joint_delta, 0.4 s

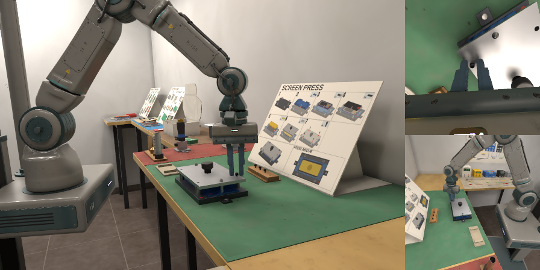R joints 0 30 -12 106 8 45 -97, 547 -80 60, 0 0 -100, -99 16 0, 13. Torso joints 444. Base. Camera 430 -882 283, 4 99 -16, 100 -5 -6

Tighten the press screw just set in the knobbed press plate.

R599495627500411497055500 B500500500
